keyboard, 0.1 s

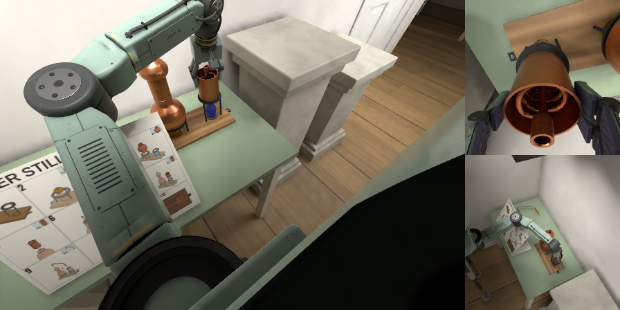R -88 397 630, -9 96 27, -94 0 -34, 75. Base. Camera 589, 0 81 59, 100 0 0

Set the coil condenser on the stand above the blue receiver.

> f1 z21
